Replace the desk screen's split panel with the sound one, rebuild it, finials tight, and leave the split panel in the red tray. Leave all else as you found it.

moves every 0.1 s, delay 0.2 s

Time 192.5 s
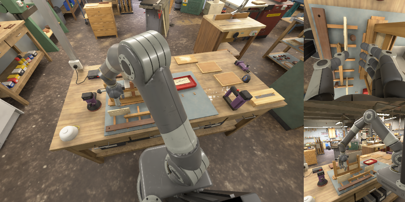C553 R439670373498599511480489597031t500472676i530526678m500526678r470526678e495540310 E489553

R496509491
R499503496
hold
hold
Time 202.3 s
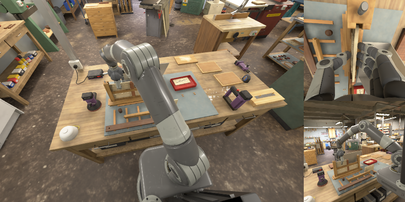C553 R438661409499600508479492597015t500478676i530517678m500517678r470517678e491555328 E489553

hold
hold
R500496500
R500489500
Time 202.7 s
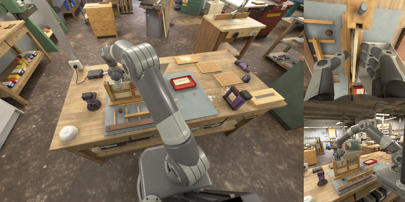C553 R438661409499600508479492597030t500472676i530526678m500526678r470526678e491555328 E489553

R501478500
R502469499
R510469498
R524476495
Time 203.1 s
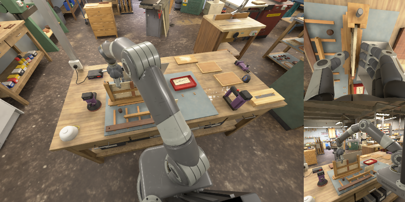C553 R438654409498600508479492597030t500472676i530526678m500526678r470526678e492554327 E489553

R538485492
R548491490500500500500
R552496489
R553501488500500500500
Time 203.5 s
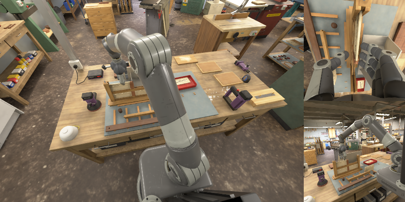C553 R453645406498600509479491597030t500472676i530526678m500526678r470526678e502543320 E489553

R553504489
R553505489500500500500
R553505488
R553507488
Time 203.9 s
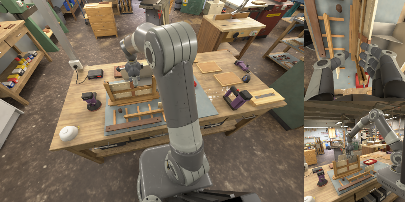C553 R473645402498600509479490597030t500472676i530526678m500526678r470526678e511536314 E489553

R551511489
R550517490501501499500
R548523490
R545528490500500500500
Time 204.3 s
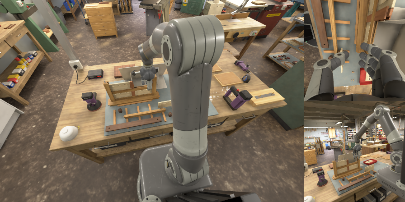C553 R496650397498599510479490597030t500472676i530526678m500526678r470526678e520531308 E489553

R543531491
R543532491
R542530490
R540528491501500500500
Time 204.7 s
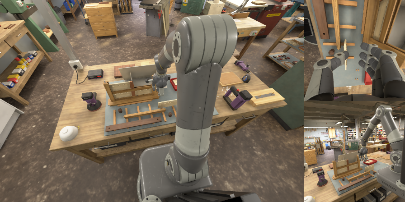C553 R516662392497599510480489597030t500472676i530526678m500526678r470526678e526531308 E489553

R533523493
R522516495
R512508497
R504503498
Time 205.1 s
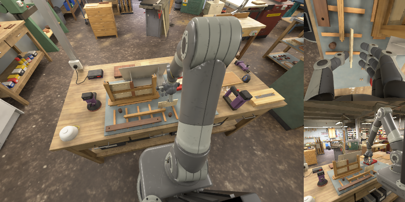C553 R532674389497599511480489597030t500472676i530526678m500526678r470526678e531533313 E489553

hold
hold
hold
R501506501
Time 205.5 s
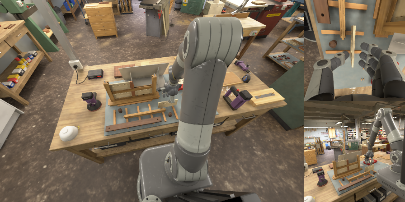C553 R534675388497599511480489597030t500472676i530526678m500526678r470526678e533533314 E489553

R501512501
R500519501
R500523500
R500524500
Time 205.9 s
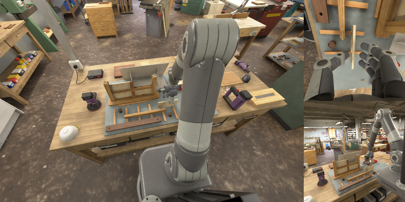C553 R534679389497599511480489597030t500472676i530526678m500526678r470526678e533535316 E489553

R500522500
R501517500
R501512499
R500505500
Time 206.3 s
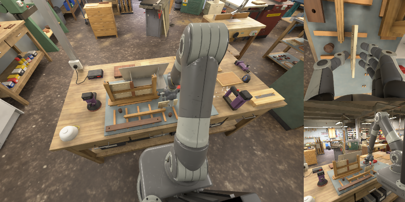C553 R534689389497599511479489597030t500472676i530526678m500526678r470526678e533539323 E489553

hold
hold
R500500500t500504500i500495500m500496500r500495500
Rt500505500i500494500m500495500
Rt500505500r500495500
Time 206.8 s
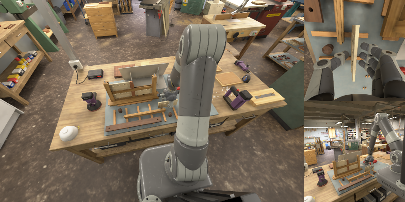C553 R534691389497599511480489597030t500472676i530526678m500526678r470526678e533541326 E489553

Rt500505500i500494500m500495500r500494500
Rt500505500i500494500m500495500r500495500
Rt500505500i500494500m500495500r500494500
Rt500505500i500494500m500495500r500494500
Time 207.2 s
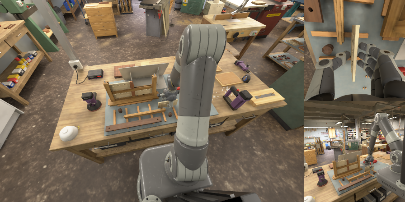C553 R534691389497599511480489597021t500477676i530520678m500521678r470520678e533541326 E489553

Rt500505500i500494500m500495500r500494500
Rt500499500i500499500m500495500r500499500
Rt500500499i500500499m500498500
Rt500509497i500495498m500497499r500495498
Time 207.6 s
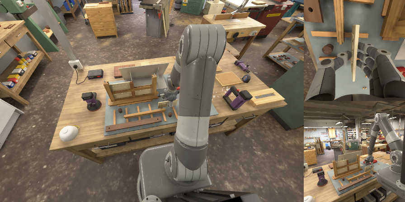C553 R534691389497599511480489597011t500480676i530514679m500515678r470515679e533541326 E489553

Rt500517494i500491497m500495498r500491497
Rt500522491i500488496m500491496r500488496
hold
Rr500488495
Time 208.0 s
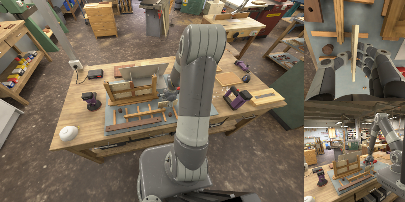C553 R534691389497599511480489597009t500481676i530514679m500514678r470514679e533541326 E489553

Rm500491496
hold
R500499500
R500494500
R500487500
